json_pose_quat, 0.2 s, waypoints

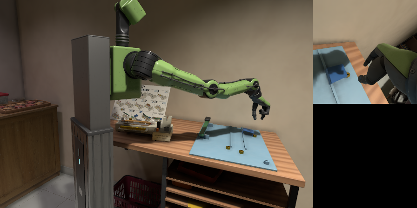R 755 -365 956, -2 0 -100, 92 -39 -1, 19, tips 15 23 124, 15 70 125, 7 44 74, -10 40 66. Base. Camera -402 -867 1235, 60 77 -20, 79 -61 4
{"arm": {"position": [0.755, -0.365, 0.956], "rotation": [0.003, -0.835, -0.550, 0.007], "gripper": 0.019, "thumb": [0.015, 0.023, 0.124], "index": [0.015, 0.070, 0.125], "middle": [0.007, 0.044, 0.074], "ring": [-0.010, 0.040, 0.066]}, "base": [0.000, 0.000, 0.000]}

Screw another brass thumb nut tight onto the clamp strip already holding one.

{"arm": {"position": [0.755, -0.365, 0.914], "rotation": [0.004, -0.835, -0.551, 0.010]}}
